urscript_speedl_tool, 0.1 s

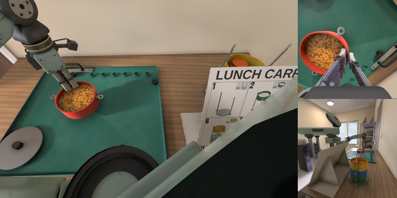R -288 349 313, 0 100 0, -60 0 80, 7. Base. Head -33 55. Camera 437, 0 82 58, 100 0 0

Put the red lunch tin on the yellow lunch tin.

speedl(in_tool([-0.133, -0.034, -0.094, 0.00, 0.00, 0.00]), a=5)
rq_move(255)
set_base([0.000, 0.000, 0.00])
set_head([0.00, 0.00])
